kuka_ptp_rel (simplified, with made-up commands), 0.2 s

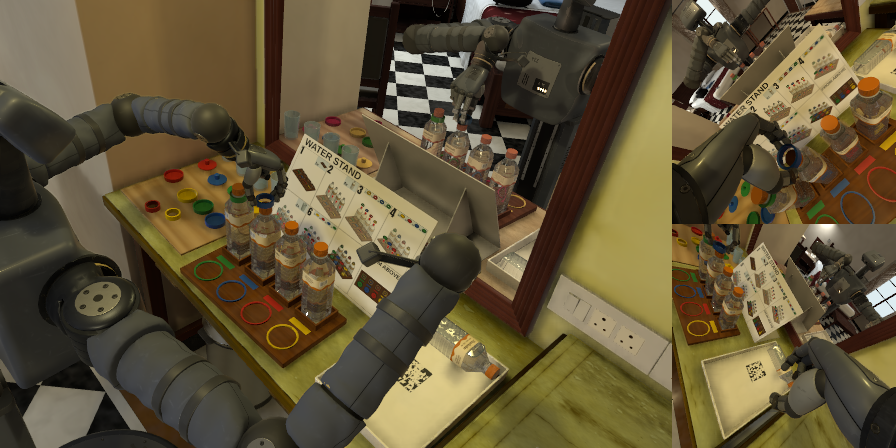R joints 96 86 -62 87 108 -92 -28, 442 -501 312, 0 0 -100, 82 57 0, 24, tips 15 20 124, 15 74 126, 6 44 74, -10 40 66, -22 39 60. L joints 91 14 -70 104 59 -99 69, 508 -42 241, 0 0 -100, -98 21 0, 34, tips 15 -21 124, 24 -71 126, 6 -70 125, -10 -42 56, -22 -41 51. Torso joints 642. Base. Camera -126 -820 966, 59 53 -62, 71 -70 7

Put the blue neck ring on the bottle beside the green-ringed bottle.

R: PTP_REL {A1 0.02, A2 -0.05, A3 0.01, A4 0.03, A5 -0.04, A6 -0.01, A7 0.07}
L: PTP_REL {A1 -0.45, A2 0.24, A3 -0.27, A4 0.20, A5 -0.40, A6 0.35, A7 0.02}
L: GRIP(19.2)
